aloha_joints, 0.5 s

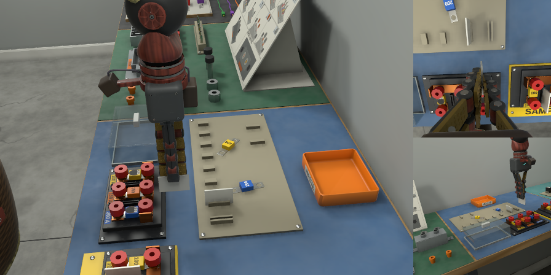R joints -5 12 36 98 0 34 -7, 535 49 114, -1 0 -100, 22 -97 0, 2. Torso joints 305. Camera 696 -511 583, -15 81 -57, 99 15 -4
[-0.096, 0.206, 0.633, 1.711, -0.001, 0.596, -0.130, 0.01, 0.305]

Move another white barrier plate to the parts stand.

[-0.078, 0.410, 0.596, 1.502, -0.004, 0.628, -0.146, 0.00, 0.305]
